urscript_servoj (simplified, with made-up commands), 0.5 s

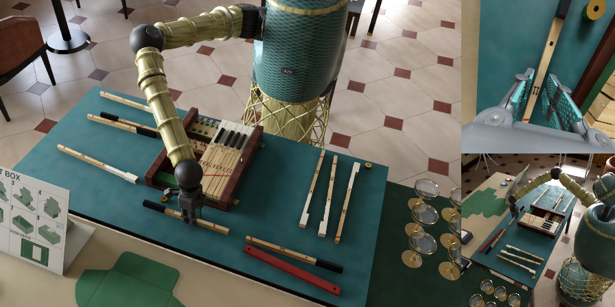R joints 109 29 50 82 -68 -64 -44, 868 -183 829, 0 -1 -100, -100 7 0, 26. Torso joints 588. Base. Camera 1642 158 2050, -66 -18 -73, -28 96 2
servoj([1.8942, 0.5042, 0.8758, 1.4321, -1.1796, -1.1161, -0.7613])
rq_move(195)
set_torso([0.588])
set_base([0.000, 0.000, 0.0000])

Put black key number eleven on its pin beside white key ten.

servoj([1.8966, 0.4990, 0.8726, 1.4301, -1.1826, -1.1182, -0.7574])
rq_move(254)
set_base([0.000, 0.000, -0.0001])
